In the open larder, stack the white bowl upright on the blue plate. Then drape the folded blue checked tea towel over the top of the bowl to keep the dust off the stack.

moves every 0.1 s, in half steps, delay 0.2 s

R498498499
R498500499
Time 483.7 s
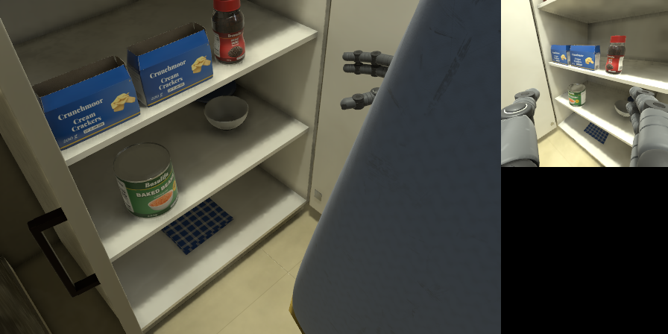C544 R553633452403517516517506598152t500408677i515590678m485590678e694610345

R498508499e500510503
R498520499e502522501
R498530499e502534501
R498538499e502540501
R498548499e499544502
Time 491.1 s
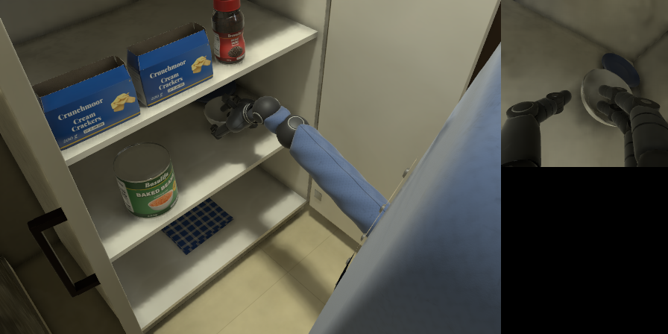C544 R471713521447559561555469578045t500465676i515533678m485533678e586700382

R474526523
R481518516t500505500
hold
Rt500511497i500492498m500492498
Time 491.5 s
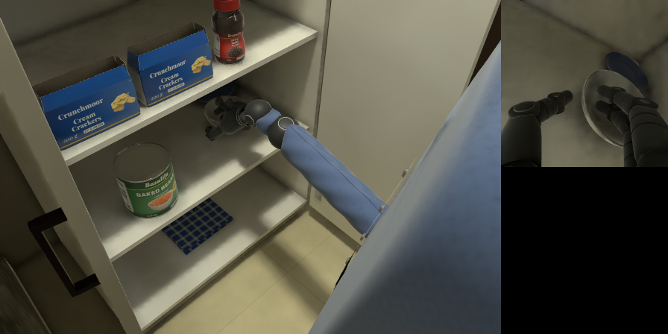C544 R465720527447559561555469578037t500470676i515529678m485529678e581698386

Rt500503500i500498500m500498500
Rt500510497i500492498m500492498
Rt500501501i500497501m500497501
Rt500502501
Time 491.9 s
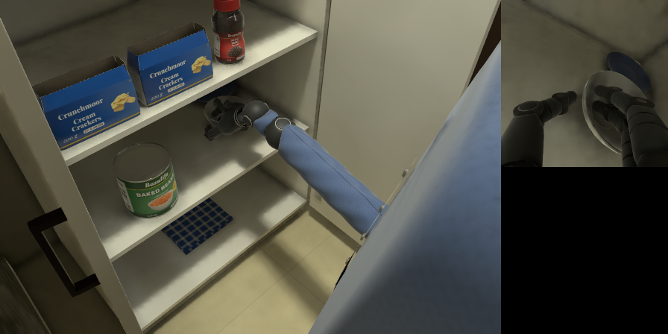C544 R465720527447559561555469578026t500476675i515525677m485525677e581698387

Rt500500502i500498501m500498501
Rt500502501i500496500m500496500
Rt500504500i500496500m500496500
Rt500505500i500496500m500496500
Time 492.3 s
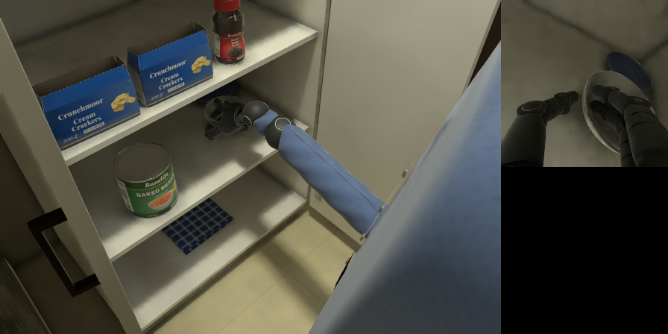C544 R465720527447559561555469578018t500479676i515520678m485520678e581698387

Rt500505500i500496500m500496500
Rt500499500i500496500m500496500
Ri500496500m500496500
Ri500501500m500496500
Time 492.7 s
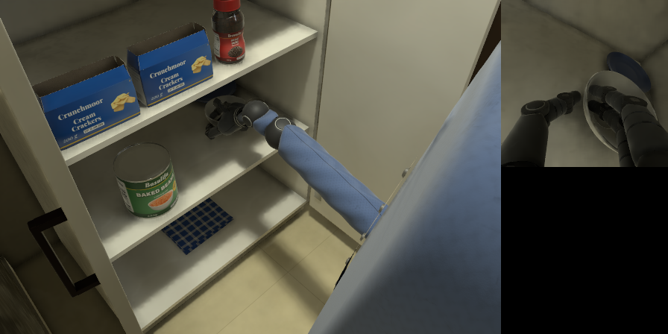C544 R465720527447559561555469578011t500482677i515515678m485515678e581698387

Ri500501500m500496500
Rt500501500i500499500m500499500
Rt500513495i500489496m500491496
Rt500524489i500481492m500483492
Rt500527486i500478490m500479489
Rt500524487m500480490
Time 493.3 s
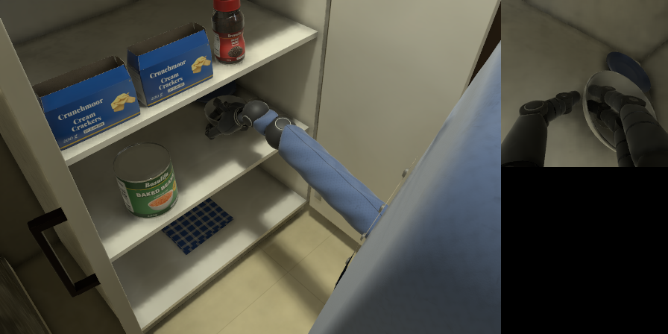C544 R465720527447559561555469578008t500483676i515514678m485512678e581698387

Rt500526486i500478489m500478489
hold
hold
R495478511e496494519
R490458525
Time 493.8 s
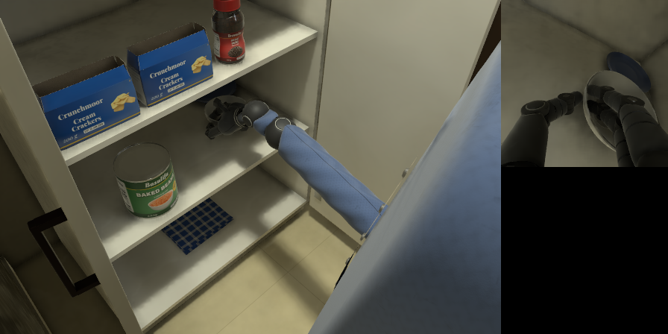C544 R465720527447559561555469578004t500485675i515513677m485511677e581698386

R480450545
R471456561
R462466581t500524487i500476488
R459478591503498500500
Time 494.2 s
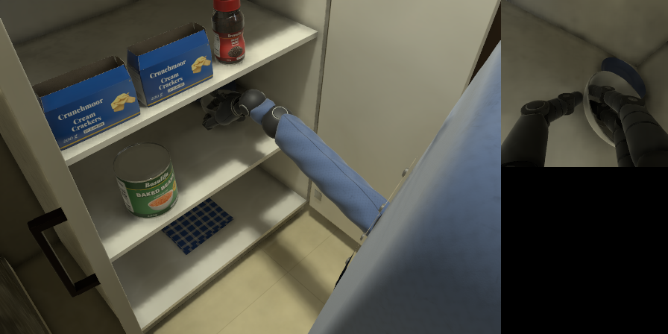C544 R461713536447559561555470578004t500486674i515514678m485512678e576695395

R458486596e450450590
R459488599501498498500e452442591
R465488600501498498500e451436593
R471490599e453432589
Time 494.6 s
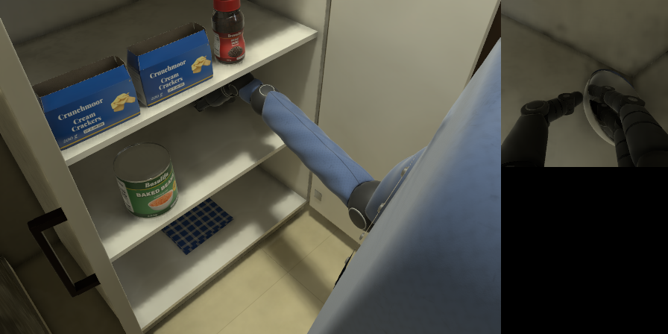C544 R452711556446559560554469578004t500486674i515514678m485512678e565685412

R479496588503496500500
R486502571
R494516543
R497524515
